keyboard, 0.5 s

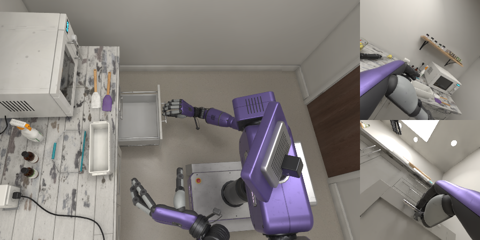R 84 1867 833, -96 26 -6, -26 -97 -2, 0, tips 26 69 217, 37 93 219, 6 93 219, -22 97 213, -49 92 191. L 24 1088 181, -28 32 90, 96 5 28, 168, tips 26 18 216, 37 -182 218, 7 -183 219, -22 -184 213, -49 -181 180. Camera 2274, 10 92 38, 99 -11 0

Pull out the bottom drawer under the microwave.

R> d92 w6
